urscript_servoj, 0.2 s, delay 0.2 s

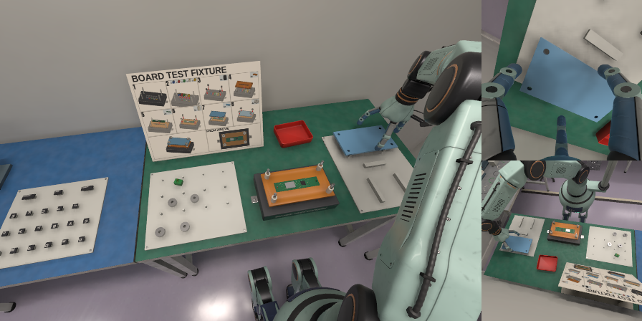R joints 39 43 67 8 62 -132, 467 -387 70, 0 0 -100, 0 100 0, 129, tips 0 -75 147, 61 35 149, -63 35 149. Torso joints 165. Base. Head -10 56. Camera 50 198 643, 55 -10 -83, -17 -98 0
servoj([0.6770, 0.7450, 1.1748, 0.1377, 1.0802, -2.3029])
rq_move(23)
set_thumb([0.000, -0.075, 0.147])
set_index([0.061, 0.035, 0.149])
set_middle([-0.063, 0.035, 0.149])
set_torso([0.165])
set_base([0.000, 0.000, 0.0000])
set_head([-0.1746, 0.9760])

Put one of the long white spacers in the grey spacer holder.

servoj([0.6760, 0.7285, 1.1810, 0.1370, 1.0908, -2.2610])
rq_move(37)
set_thumb([0.000, -0.065, 0.147])
set_index([0.057, 0.033, 0.146])
set_middle([-0.058, 0.034, 0.147])
